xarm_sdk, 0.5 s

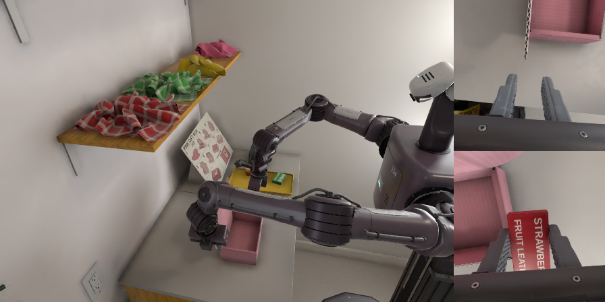R 572 -142 120, 16 -1 -99, -5 -100 0, 44. L 649 187 177, 0 -31 -95, -100 -2 1, 28. Base. Camera 433 752 911, 22 -82 -53, -97 -23 -5
right.set_servo_cartesian([572.1, -142.0, 119.8, 179.8, -9.2, -3.0])
right.set_gripper_position(341)
left.set_servo_cartesian([649.3, 186.8, 176.7, 179.4, -17.8, -88.4])
left.set_gripper_position(218)
base.move(0.0, 0.0, 0.0)

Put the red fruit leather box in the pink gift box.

right.set_servo_cartesian([597.0, 4.0, 110.2, 179.9, -9.4, 0.9])
right.set_gripper_position(322)
left.set_servo_cartesian([649.7, 187.8, 176.0, 179.4, -17.8, -88.4])
base.move(0.0, -0.1, 0.0)
